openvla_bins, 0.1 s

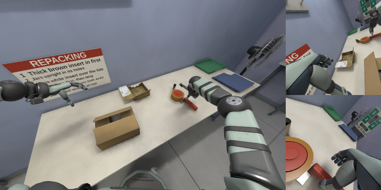R 381 19 772, -7 60 80, 87 -35 34, 60, tips 13 3 104, 18 76 106, 3 75 105, -10 76 102. L -321 6 478, 41 56 72, -36 82 -44, 81, tips 13 11 103, 18 -90 104, 3 -90 105, -11 -90 103. Base. Head 2 46. Camera 648, 0 -69 -72

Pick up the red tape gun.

127 132 132 128 129 129 192 128 128 128 128 128 128 128 128 128 128 128 128 128 128 128 128 128 128 255 128 128 128 128 128 128 128 128 128 128 128 128 128 128 128 128 128
